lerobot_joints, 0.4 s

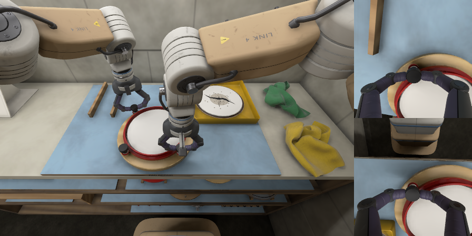R joints 113 -9 -106 90 -70 20 100, 343 -9 65, 0 0 -100, 1 100 0, 21, tips 0 -20 130, 0 18 130. L joints 110 -3 -133 51 -65 40 -106, 517 166 64, 0 0 -100, 30 -95 0, 21, tips 0 21 130, 0 -17 130. Torso joints 419. Base. Head 0 49. Camera 108 1 485, 66 0 -75, 0 -100 0
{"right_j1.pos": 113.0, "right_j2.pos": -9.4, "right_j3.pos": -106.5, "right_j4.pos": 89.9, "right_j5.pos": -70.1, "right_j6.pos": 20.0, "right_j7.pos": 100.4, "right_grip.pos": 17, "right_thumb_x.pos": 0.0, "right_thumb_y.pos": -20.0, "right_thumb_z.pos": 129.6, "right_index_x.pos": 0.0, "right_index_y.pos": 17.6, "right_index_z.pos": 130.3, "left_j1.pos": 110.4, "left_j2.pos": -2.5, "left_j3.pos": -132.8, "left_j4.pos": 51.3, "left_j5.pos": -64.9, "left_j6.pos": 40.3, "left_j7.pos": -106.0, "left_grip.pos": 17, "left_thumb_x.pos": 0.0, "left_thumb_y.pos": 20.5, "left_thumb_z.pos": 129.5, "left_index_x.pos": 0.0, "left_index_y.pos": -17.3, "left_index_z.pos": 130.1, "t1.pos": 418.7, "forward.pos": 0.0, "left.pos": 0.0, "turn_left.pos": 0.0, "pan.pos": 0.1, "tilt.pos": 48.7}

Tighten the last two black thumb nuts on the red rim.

{"right_j1.pos": 112.4, "right_j2.pos": -9.1, "right_j3.pos": -105.5, "right_j4.pos": 89.3, "right_j5.pos": -71.4, "right_j6.pos": 19.6, "right_j7.pos": 153.3, "right_grip.pos": 5, "right_thumb_x.pos": 0.0, "right_thumb_y.pos": -12.4, "right_thumb_z.pos": 126.4, "right_index_x.pos": 0.0, "right_index_y.pos": 5.7, "right_index_z.pos": 124.8, "left_j1.pos": 114.1, "left_j2.pos": -3.2, "left_j3.pos": -141.4, "left_j4.pos": 57.2, "left_j5.pos": -53.2, "left_j6.pos": 44.9, "left_j7.pos": -150.5, "left_grip.pos": 5, "left_thumb_x.pos": 0.0, "left_thumb_y.pos": 12.8, "left_thumb_z.pos": 126.3, "left_index_x.pos": 0.0, "left_index_y.pos": -5.6, "left_index_z.pos": 124.2, "t1.pos": 417.3, "forward.pos": 0.1, "left.pos": -0.2, "turn_left.pos": 0.0, "pan.pos": 0.2, "tilt.pos": 48.8}
